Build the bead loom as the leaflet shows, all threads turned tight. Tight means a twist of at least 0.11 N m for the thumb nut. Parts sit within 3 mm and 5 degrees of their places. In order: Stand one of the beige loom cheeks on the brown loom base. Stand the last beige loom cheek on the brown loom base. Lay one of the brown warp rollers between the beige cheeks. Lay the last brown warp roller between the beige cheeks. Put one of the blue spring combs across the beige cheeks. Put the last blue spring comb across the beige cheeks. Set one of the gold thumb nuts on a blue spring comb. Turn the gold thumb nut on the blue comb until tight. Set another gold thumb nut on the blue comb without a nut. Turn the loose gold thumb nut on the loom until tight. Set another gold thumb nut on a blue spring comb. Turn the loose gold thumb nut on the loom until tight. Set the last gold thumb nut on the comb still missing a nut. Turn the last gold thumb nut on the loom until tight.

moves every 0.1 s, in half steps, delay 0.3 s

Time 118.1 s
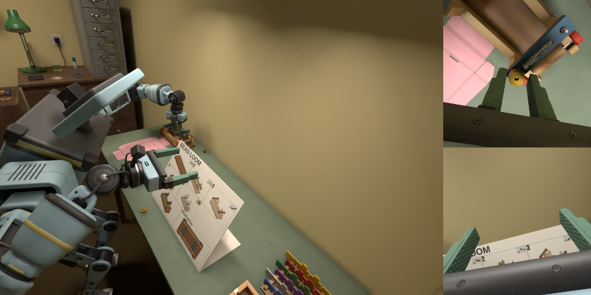C533 R490594374584506554554503416110e405621285 L453664532500600499599500489029e383617562

L500500500500436500500
L500500500500478500500
hold
hold
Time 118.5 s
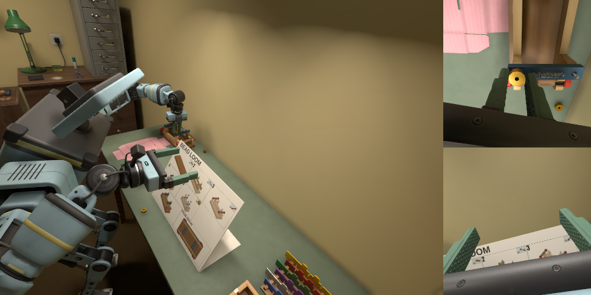C533 R490594374584506554554503416110e405621285 L453664532500600499584501555021e383616562

hold
L500500500500546500490
L500500500500594500500
L500500500500610500500
L500500500500610498500e502504500
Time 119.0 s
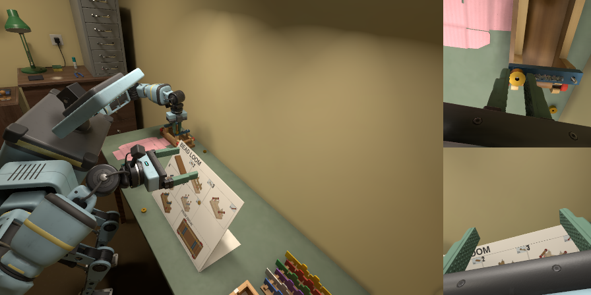C533 R490594374584506554554503416110e405621285 L453664532500600499590501544021e383617562

L500500500500610498500
L500500500500610498500
L500500500498612498500e500500500
L500500500498612498500
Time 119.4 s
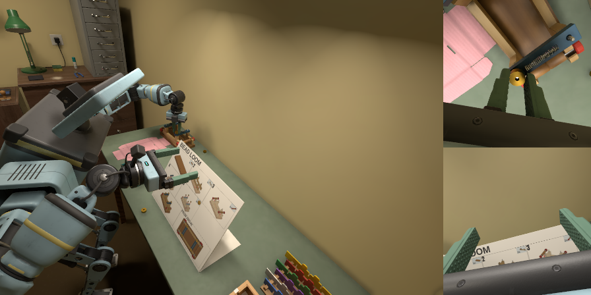C533 R490594374584506554554503416110e405621285 L453664532499600499593500463021e383618562

L500500500500610498500
L500500500500610498500
L502500500498612498500e500500500
L502500500498610500500
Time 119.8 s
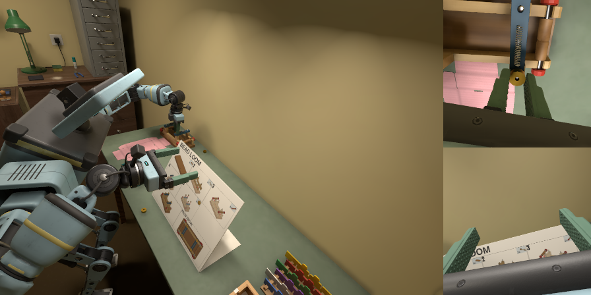C533 R490593374584506554554503416110e405621285 L453664532499600499534500406021e383619562

L500500498500610498500
L500500498500612498500
L500500498498612500500
L502500498498610500500e500502500
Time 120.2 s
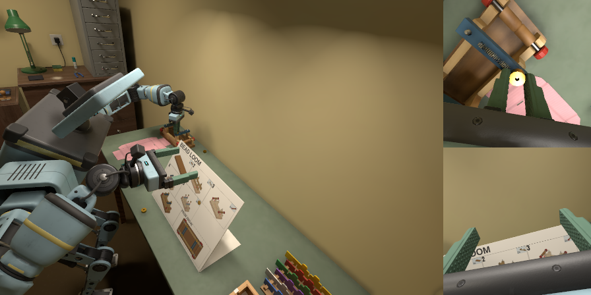C533 R490593374584506554554503416110e405621285 L453664533500600499453499412021e383620563

L502500498498610498500
L500500498498606498500
L500500500500582500500
L500500500500474500500
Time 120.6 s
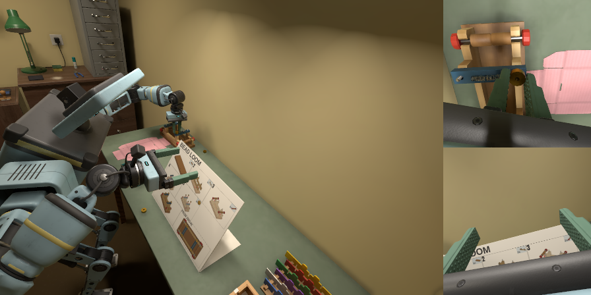C533 R490594374584506554554503416110e405621285 L453664532500600499403499476021e384621563

hold
hold
hold
hold
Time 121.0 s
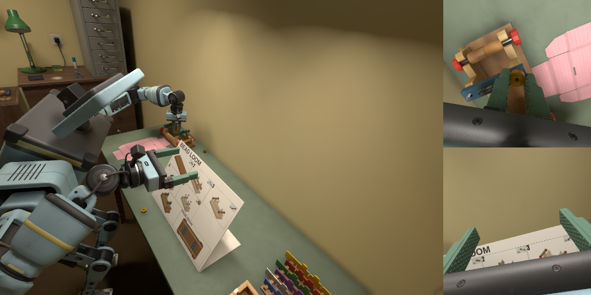C533 R490594374584506554554503416110e405621285 L453664532500600499401500486021e384622563

L500500502500514500500
L500500502500530500500
L500500502500536500500e498496500
L500500502500532500500
L500500500500520500500
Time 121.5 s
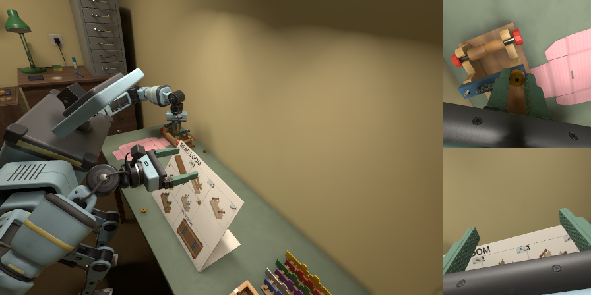C533 R490594374584506554554503416110e405621285 L453664532500600499400500492021e384622563

hold
hold
L500500500500502500511
hold
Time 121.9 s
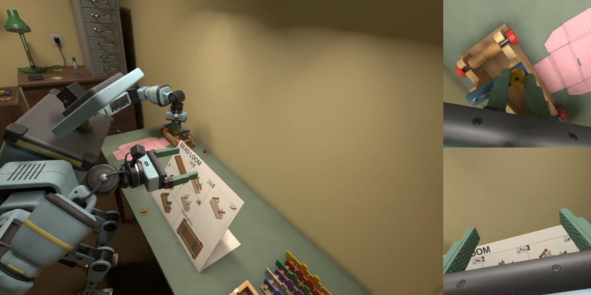C533 R490594374584506554554503416110e405621285 L453664533500600499400500509021e383622563

hold
hold
hold
hold
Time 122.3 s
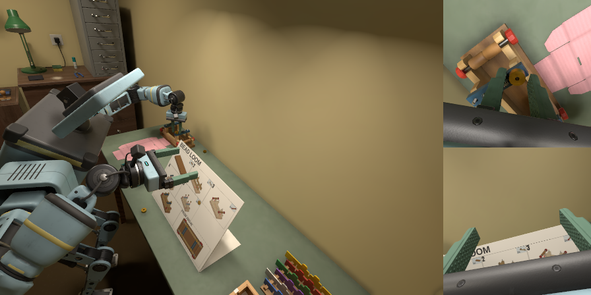C533 R490594374584506554554503416110e405621285 L453664533500600499401500511032e383622563

L502474498
L506452492498498500512
L522462463490496498500
L539488434482494497500
L552508415476492497500e547500476
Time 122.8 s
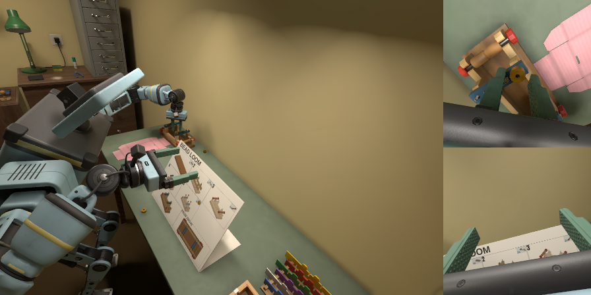C533 R490593374584506554554503416110e405621285 L454659532500600498401500510041e384620562

L558516407472490497500
L555516403472490495500
L555518403472490495500
L557518405472490497500
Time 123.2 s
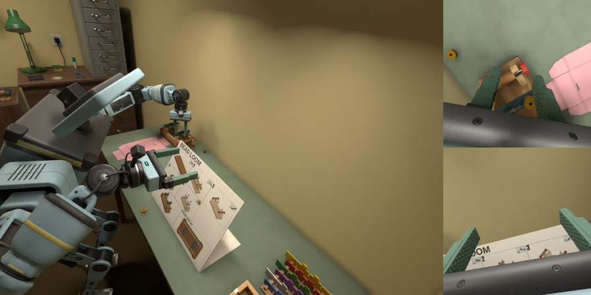C533 R490594374584507554554503416110e405621285 L464659515502598481400503504044e395620557

L557516405472492497500
L557516405472492497500e546518462
L555516405472492497500
L555516405472492497500
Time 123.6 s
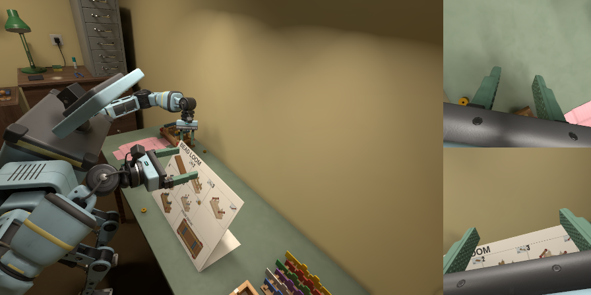C533 R490594374584506554554503416110e405621285 L477663494506592461400505496044e406625549

L558518407472492499500
L558516407472492499500
L556514407472492499500
L554514409474492499500
